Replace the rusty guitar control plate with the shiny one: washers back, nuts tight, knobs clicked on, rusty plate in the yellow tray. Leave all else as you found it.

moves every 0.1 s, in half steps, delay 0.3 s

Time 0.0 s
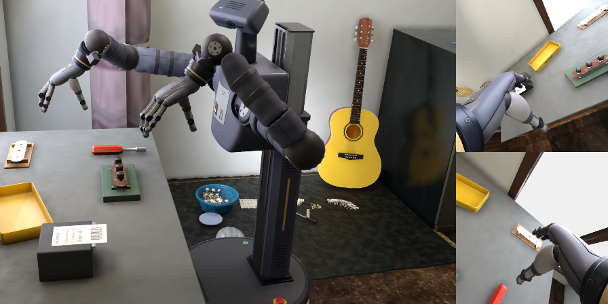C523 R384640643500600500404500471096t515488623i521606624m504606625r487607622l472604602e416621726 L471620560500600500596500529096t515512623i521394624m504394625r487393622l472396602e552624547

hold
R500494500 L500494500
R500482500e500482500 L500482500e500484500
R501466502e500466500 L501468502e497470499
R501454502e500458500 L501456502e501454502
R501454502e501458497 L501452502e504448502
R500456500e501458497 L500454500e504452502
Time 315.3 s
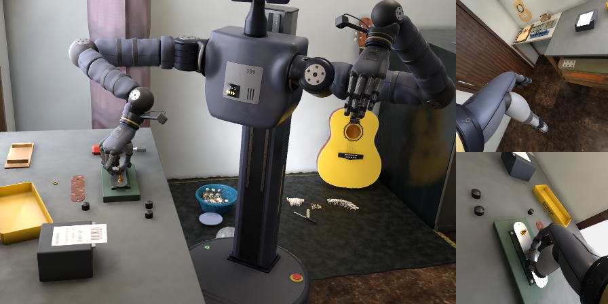C523 R431674604500600500440500420001t518535607i518557609m506543574r490540566l479539559e391608681 L580597556500600500545500589096t515512623i521394624m504394625r487393622l472396602e646601605

R501502502500514500500i504482486m500500497r500500497
R501504502500522500500t503520489i505480486m500500497r500500497l501501498
R501504502500528500500m500500497r500500497l501501498
R501504502502536499500m500500497r500500497l501501498
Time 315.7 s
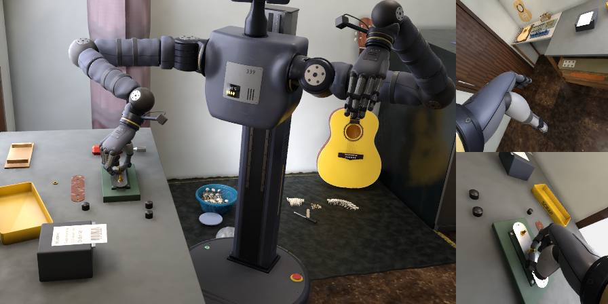C523 R431674604500600500435500424001t517535606i519557608m506543571r490540563l479539556e391607679 L580597556500600500545500589096t515512623i521394624m504394625r487393622l472396602e646600605

R499506503502542499500t505520488m500500497r500500497l500500498
R499506503500546500500
R500506504500546500500m500500497r500501497l500500498e516508454
R500506504502530499500
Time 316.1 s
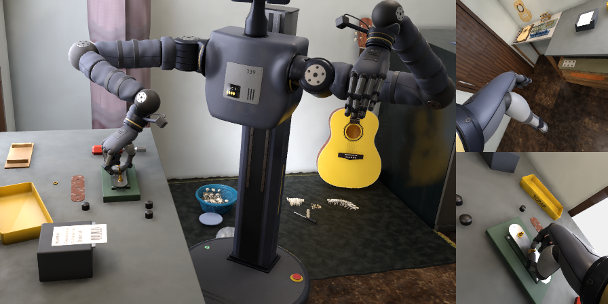C523 R432674604500600500421500439001t515535606i518557609m506544568r490540560l479540554e393609674 L580597556500600500545500589096t515512623i521394624m504394625r487393622l472396602e646600605

hold
Rt508521487m500501498r499501499l500501499
hold
Rt507516491i504484490
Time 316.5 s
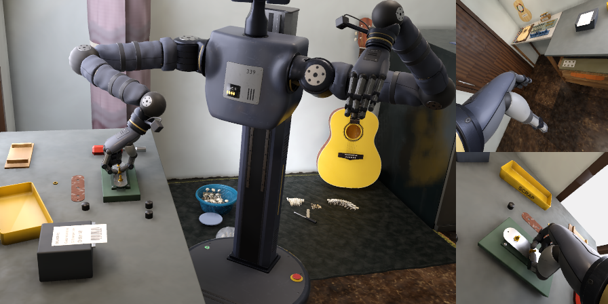C523 R432674604500600500408500461001t513534606i518557609m507544565r491541557l479540552e395610666 L580597555500600500545500589096t515512623i521394624m504394625r487393622l472396602e646601605

R499504506t502506497i501494497m500499501r501500500
R499502506t500499500i500501500l500499501
Rt500498500i500502500
Rt500496501i500504500
R501500502500502500500t499495500i499505500
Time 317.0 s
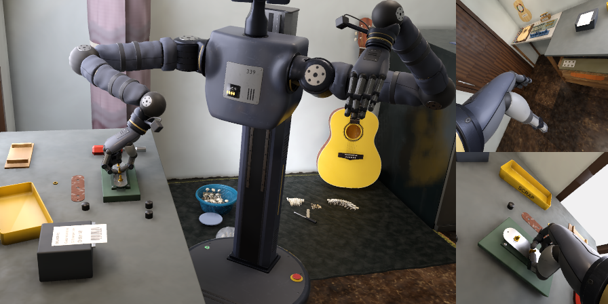C523 R432674604500600500408500461002t513534607i518557609m507544564r490541557l478541551e395610666 L580597555500600500545500589096t515512623i521394624m504394625r487393622l472396602e646601605

Rt500498500
Rt502500499i499503499m500500505r499499504l500500502
Rt503501500i500501499m500500506
Rt503500500m500500506r499501505l501499505
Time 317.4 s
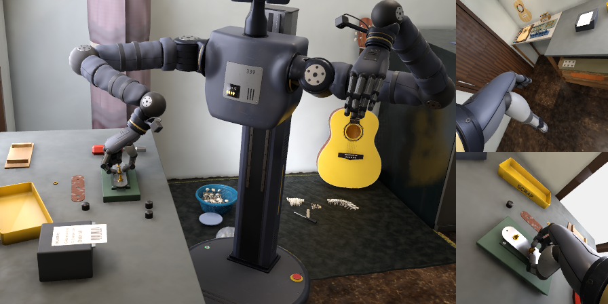C523 R432675604500600500408500462008t513530607i518562609m507543564r491541557l478540552e395610666 L580597556500600500545500589096t515512623i521394624m504394625r487393622l472396602e646600605

Rt503500500m500500505r500500505l500500503
R500496500t502499500i500501500m500500504l500500503
R500480500r500499503l500500502
R496464500500496500500r500500502
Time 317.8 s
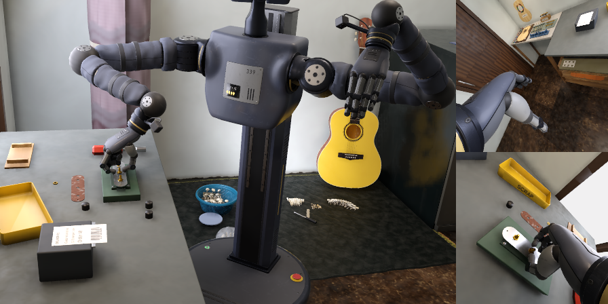C523 R432675604500600500408500462008t516531606i518563608m507543570r490541561l478540556e395610666 L580597556500600500545500589096t515512623i521394624m504394625r487393622l472396602e646600605

R483462499500476500500
R467468497500454500500r500500501l501500501
R447480495500436500500
R435488494500422500500m500500501e481490623
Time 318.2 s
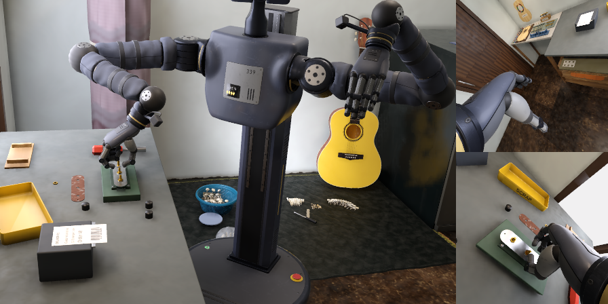C523 R430668604500600500411500455009t517530606i518564608m507543574r490540566l478540558e394607670 L580597555500600500545500589096t515512623i521394624m504394625r487393622l472396602e646601605

R431496496499416498500l500499501e492492619
R436500495499418498500e498492598
R445500495497426499500e503496564
R452500495497436499500e504496540
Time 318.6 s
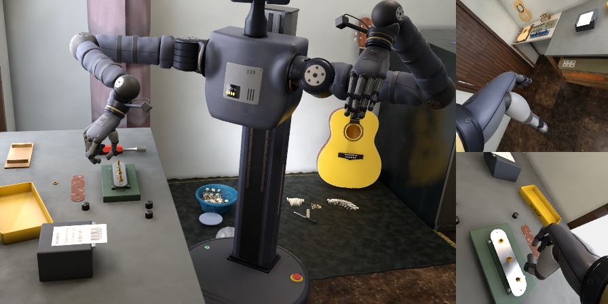C523 R417665603500600501449501414009t517530606i518564608m507543574r490540566l479539559e390604694 L580597556500600500545500589096t515512623i521394624m504394625r487393622l472396602e646600606

R455502495500440500500
R455498495498442501500
R455498495498442501500
R455502495500440500500
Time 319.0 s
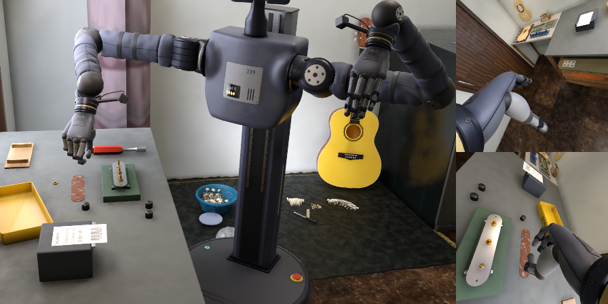C523 R406666602500600501498501400009t517530606i518565608m507543574r490540566l479539560e390603703 L580597556500600500545500589096t515512623i521394624m504394625r487393622l472396602e646600605

R454508494500436500500e498526466 Le499500498
R452514495500432500500e499540453 Le499498498
R456530497500428500500e501540433
R462544496498424501500
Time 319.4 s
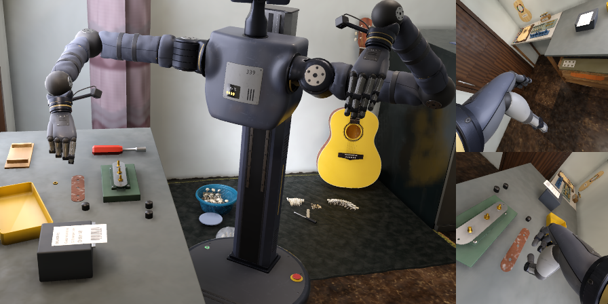C523 R395666601500600501542501409009t517530606i518565608m507543574r490540566l479539560e390606699 L580597556500600500545500589096t515512623i521394624m504394625r487393622l472396602e646600605

R475546497498436501500
R489538497500456500500
R496522500500476500500
R498508501
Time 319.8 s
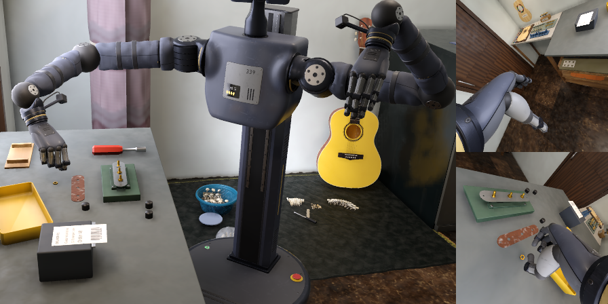C523 R387674600500600500582500443009t517530606i518565608m507543574r490540566l479539560e391614684 L580597555500600500545500589096t515512623i521394624m504394625r487393622l472396602e646601605

hold
R500500500501500502500
hold
hold
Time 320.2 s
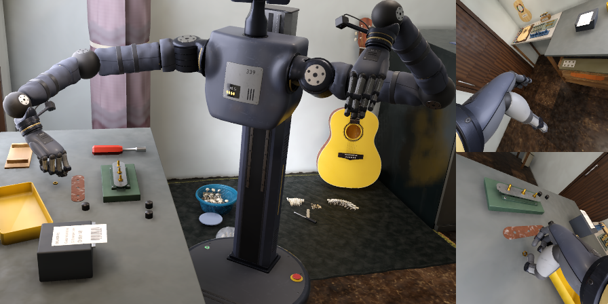C523 R387677600501600500588499452009t517530606i518565608m507543574r490540566l479539560e392616680 L580597556500600500545500589096t515512623i521394624m504394625r487393622l472396602e646600605

hold
R499514503500490500500
R500526504500480500500
R501530502500486500500
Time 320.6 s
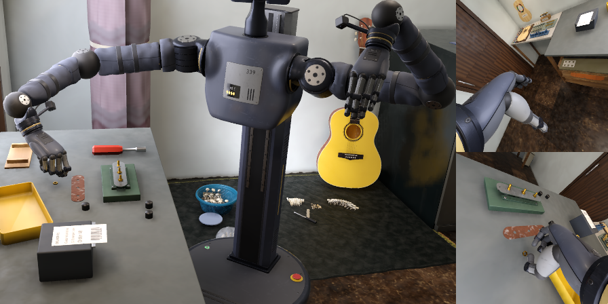C523 R387677600500600500588500452009t517530606i518565608m507543574r490540566l479539560e392616679 L580597556500600500545500589096t515512623i521394624m504394625r487393622l472396602e646600605

R500526500
R500520500
R500512500
R500506500
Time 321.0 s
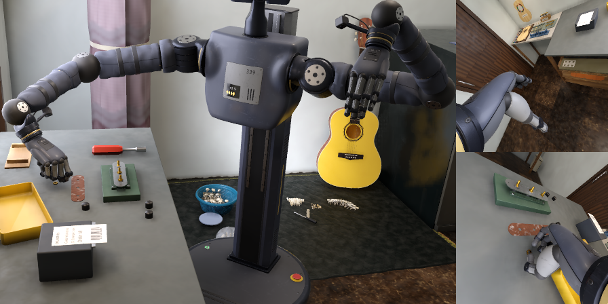C523 R387683600500600500592500461009t517530606i518565608m507543574r490540566l479539560e393618677 L580597555500600500545500589096t515512623i521394624m504394625r487393622l472396602e646600605

hold
hold
Rt500505500i500495500
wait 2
Ri500495500
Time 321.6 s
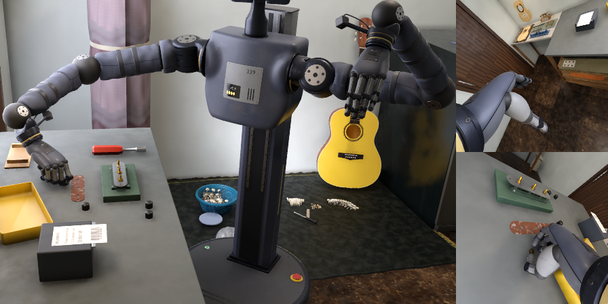C523 R387685600500600500592500461009t517530606i518564608m507543574r490540566l479539560e393620676 L580597556500600500545500589096t515512623i521394624m504394625r487393622l472396602e646600605

Rt500501500
Rt500501500i500496500
Rt500499499i500500499
Rt501501498i501498498m500500498r500500498l500501498
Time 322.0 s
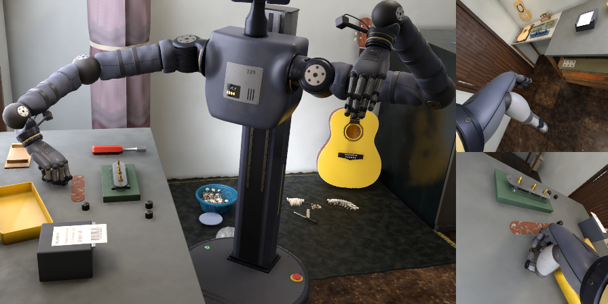C523 R387685600500600500592500461002t517535606i518559607m507543574r490540566l479539560e393620676 L580597556500600500545500589096t515512623i521394624m504394625r487393622l472396602e646600605

R498500501t501502498m500500497r500500497l501500497
R500494500t500503499i500497499m500500497
R500488500t500503499m500500497r500500497l501500497
R500484500t500504499i500496499m500500497r500500497
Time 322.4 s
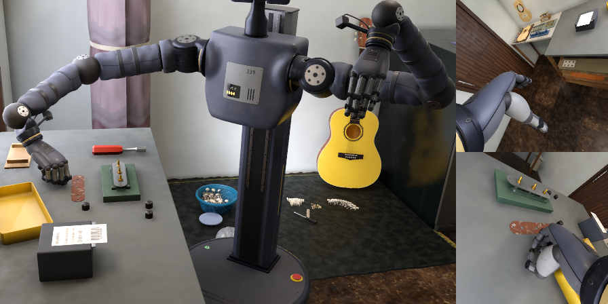C523 R387685600500600500592500461001t518534606i519558607m507543573r490540565l479539559e393620676 L580597556500600500545500589096t515512623i521394624m504394625r487393622l472396602e646600605

R503472501500486500500m500500497l500500498
R506456501500462500500i501495498m500500497r500500497l500500498e505478466
R514448503500440500500t500505498m500500497l500501498e510472451
R529446508500422500500m500500497r500501497l501501498e513474449
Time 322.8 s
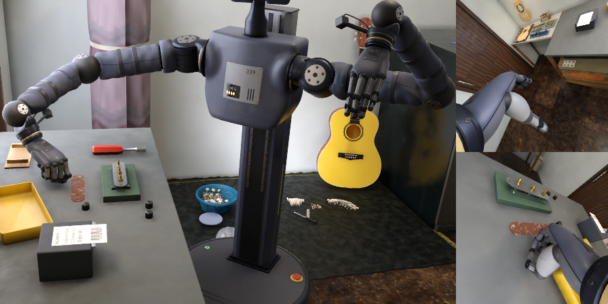C523 R387682601500600500592500462001t518534606i518557607m507543570r490540562l479539555e393618676 L580597556500600500545500589096t515512623i521394624m504394625r487393622l472396602e646600605

R543454516500412500500e512478459
R551470520500410500500m500500497r500501498l500501498
R556486521502410499500
R559496522503412501500e508490476
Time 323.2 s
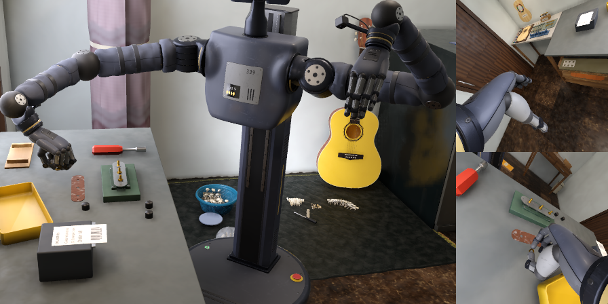C523 R392671602500600499599500511001t517534607i519557608m507543566r490540559l479540553e395613666 L580597555500600500545500589096t515512623i521394624m504394625r487393622l472396602e646600605

R560500521501412502500m500501499r499501499l500501499e506468480
R559500522500412500500e508456483
R559498522502412499500e511456479
R560500524502412499500m500501500r500501499e510462482
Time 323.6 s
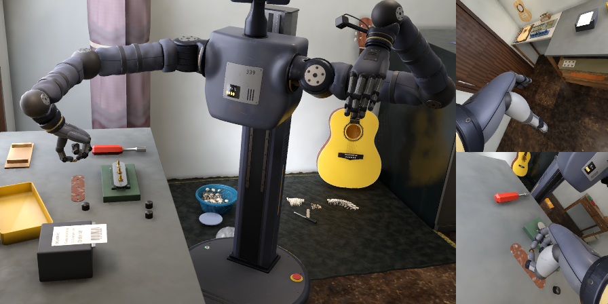C523 R402668606500600500576501565001t517534607i519557608m507543564r491541557l479541552e397611663 L580597556500600500545500589096t515512623i521394624m504394625r487393622l472396602e646600605

R562502523502412499500e513458480
R564502523502414499500e513464483
R557502523500428500500e511484484
R542504518500448500500e509486487
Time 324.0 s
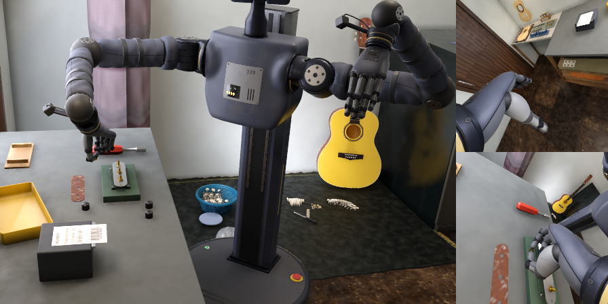C523 R417668612500600499509501600002t517534607i519557608m507545563r490542556l478542551e399599658 L580597556500600500545500589096t515512623i521394624m504394625r487393622l472396602e646600605

R525504510502470499500e510482486
R511502503502488499500e508484490
R503500501500496500500e503486498
hold
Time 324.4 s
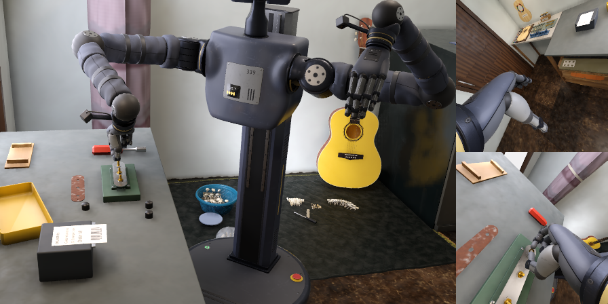C523 R428669616500600500460500592002t517534607i519557608m507545563r490542556l478542551e401595654 L580597556500600500545500589096t515512623i521394624m504394625r487393622l472396602e646600605

hold
hold
hold
hold
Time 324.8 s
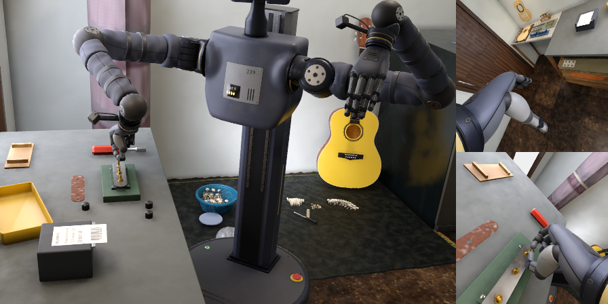C523 R429669616500600500457500590002t517534607i519557608m507545563r490542556l478542551e402593654 L580597555500600500545500589096t515512623i521394624m504394625r487393622l472396602e646600605

R502504499
R502508499
R500510500
R500510500
R500506500
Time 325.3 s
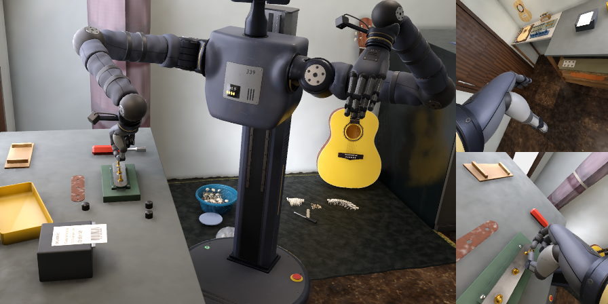C523 R429669616500600500457500590002t517534607i519557608m507545563r490542556l478542551e402593654 L580597556500600500545500589096t515512623i521394624m504394625r487393622l472396602e646600605

hold
hold
R500508500
R500514500
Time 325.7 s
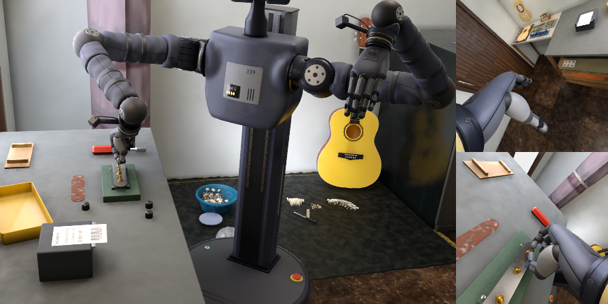C523 R429671616500600500457500590002t517534607i519557608m507545563r490542556l478542551e402594653 L580597556500600500545500589096t515512623i521394624m504394625r487393622l472396602e646600605

R500514500
R498510501
R501506502
R500504500
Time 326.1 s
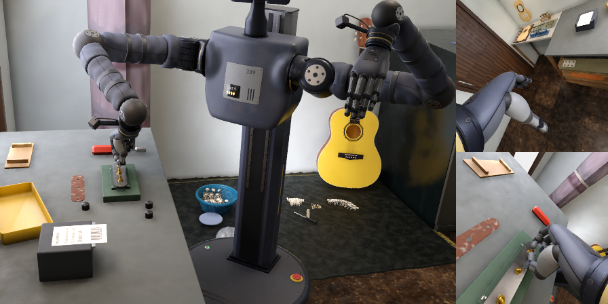C523 R429673616500600500457500590002t517534607i519557608m507545563r490542556l478542551e402595653 L580597556500600500545500589096t515512623i521394624m504394625r487393622l472396602e646600605

hold
hold
R500504500500520500500t501506497i501494498r500501500
R500504500500544500500t501507497
R500504500500572500500i501494497e491510513
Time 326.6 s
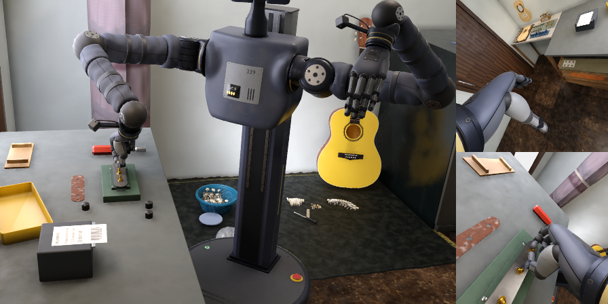C523 R429674616500600500457500590002t517534606i519557608m507545563r490542556l478542551e402596653 L580597556500600500545500589096t515512623i521394624m504394625r487393622l472396602e646600605

R500504500499594498500
R500504500499606498500e478516537
R500504500500608500500
R500504500502608499500e474510556
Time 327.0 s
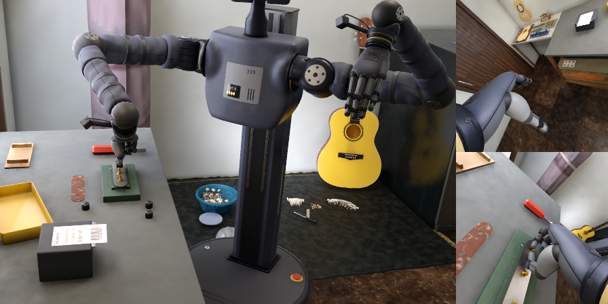C523 R429674616499600500497500600002t517534606i519557608m507545563r490543556l478542551e400599656 L580597556500600500545500589096t515512623i521394624m504394625r487393622l472396602e646600605

R500504500501608497500
R500504500500608500500e473506581
R500504500500608500500
R500504500500608500500e480504595
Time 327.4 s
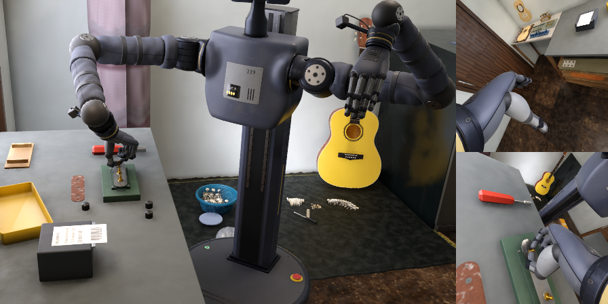C523 R430674616500600500563500578002t517534606i519557608m507545563r490543556l478542551e396600664 L580597555500600500545500589096t515512623i521394624m504394625r487393622l472396602e646601605

R500504500499610498500
R498504501499610498500e493496594
R498504501499606498500
R498504501500590500500
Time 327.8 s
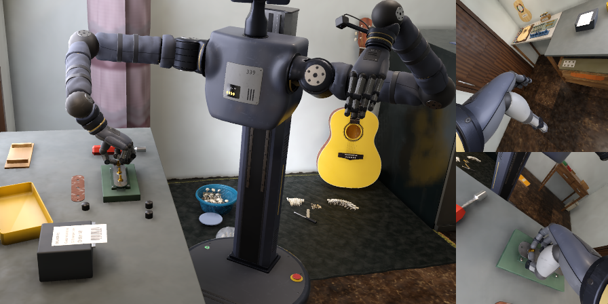C523 R429674615499600500600501507002t517534606i519557608m507545563r490543556l478542551e391601682 L580597556500600500545500589096t515512623i521394624m504394625r487393622l472396602e646600605

R499504503500576500500
R501504502499568498500
R501504502499566498500e502508534
R501504502500566500500e501522528
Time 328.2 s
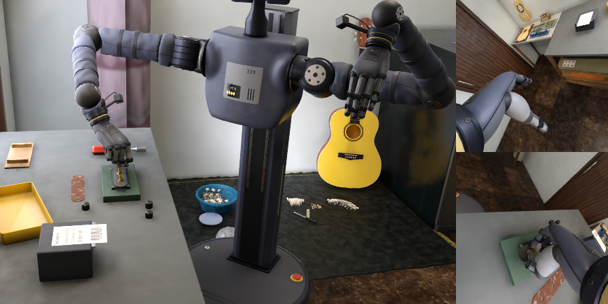C523 R429674615499600501572501431002t517534606i519557608m507545563r490543556l478542551e391600703 L580597556500600500545500589096t515512623i521394624m504394625r487393622l472396602e646600605

R501504502500566500500e500528519
R501504502500568500500
R501504502500572500500
R501504502499574498500
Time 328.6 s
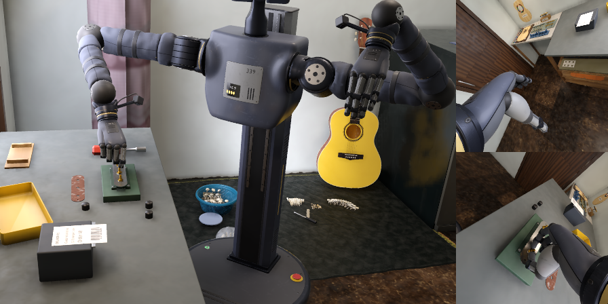C523 R429674615499600500530501405002t517534606i519557608m507545563r490543556l478542551e391604709 L580597556500600500545500589096t515512623i521394624m504394625r487393622l472396602e646601605

R501502502499582498500t503506498i501493497
R501502502500594500500
R501504502500602500500
R501504502500606500500e508512377
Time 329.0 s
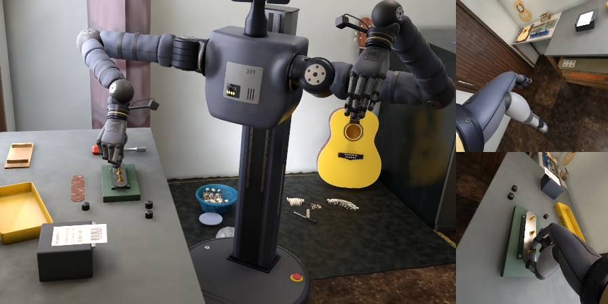C523 R429674615500600500475500403002t517535606i519558608m507545563r490543556l478542551e390606703 L580597556500600500545500589096t515512623i521394624m504394625r487393622l472396602e646600605

R501502502501608502500
R503502501501608502500e524518384
R503504501503608501500e531492391
R503504501503608501500e534460403 Le500502500
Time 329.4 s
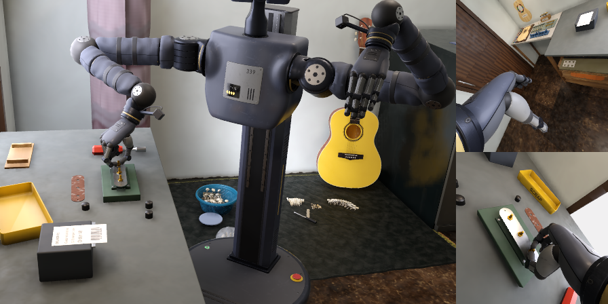C523 R428674616501600499420501440002t518534606i518557608m507545563r490543556l478542551e390608686 L580597556500600500545500589096t515512623i521394624m504394625r487393622l472396602e646600605

R503502501501584502500e528458433
R500502500501540502500
R500502500
hold
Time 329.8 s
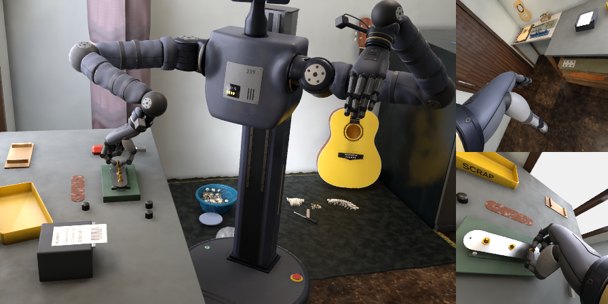C523 R429674616501600500401501517002t518534606i518557608m507545563r490543556l478542551e396606663 L580597556500600500545500589096t515512623i521394624m504394625r487393622l472396602e646600605

hold
R500502500500494500500t500503499i500497498e502490499
R500502500500482500500t500499500i500499500e501476502
R499502498500448500500t500498500i500502500e495468518
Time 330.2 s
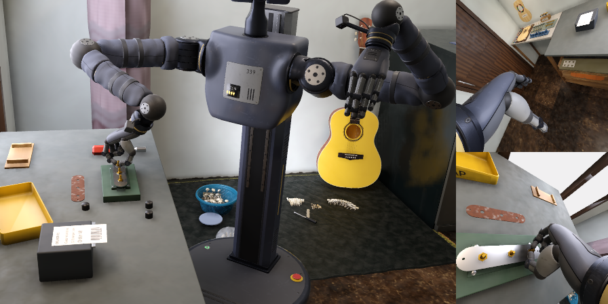C523 R429674616500600500406500534002t519534606i518557608m507545563r490543556l478542551e398603659 L580597556500600500545500589096t515512623i521394624m504394625r487393622l472396602e646600605

R499500498500412500500t500497500i500503500
R500500500500394500500t500497501i500503500
R500500500500392500500t500499500
R499500498500392500500i500502500m500499504r500499502l500499501
